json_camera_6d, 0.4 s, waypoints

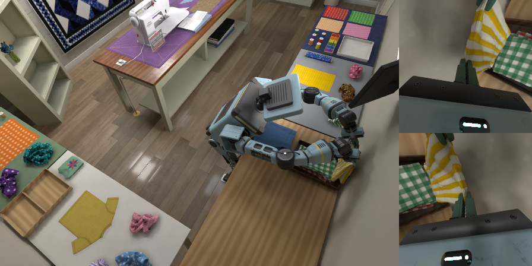R 934 167 1360, 70 48 53, 61 -1 -79, 4. L 991 79 1418, 48 82 31, -68 12 72, 3. Base. Camera 1576, -8 -56 -82
{"right": {"position": [0.934, 0.167, 1.360], "rotation": [0.369, -0.880, 0.299, 0.612, -0.012, -0.791], "gripper": 0.004}, "left": {"position": [0.991, 0.079, 1.418], "rotation": [-0.555, 0.560, -0.615, -0.680, 0.121, 0.724], "gripper": 0.003}, "base": [0.000, 0.000, 0.000]}

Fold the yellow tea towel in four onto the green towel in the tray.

{"right": {"position": [0.933, 0.166, 1.361], "rotation": [0.370, -0.880, 0.298, 0.614, -0.009, -0.789], "gripper": 0.006}, "left": {"position": [0.991, 0.079, 1.419], "rotation": [-0.552, 0.563, -0.615, -0.682, 0.120, 0.722], "gripper": 0.000}, "base": [0.000, 0.000, 0.000]}
